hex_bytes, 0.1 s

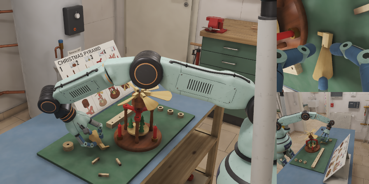R -153 676 966, 54 80 26, -83 56 0, 52, tips 0 -21 147, 18 10 147, -52 30 147. Base. Camera 738, 1 44 90, 100 -2 0

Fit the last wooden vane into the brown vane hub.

8058027FF800800800A2D800800800800800800800800800800800800
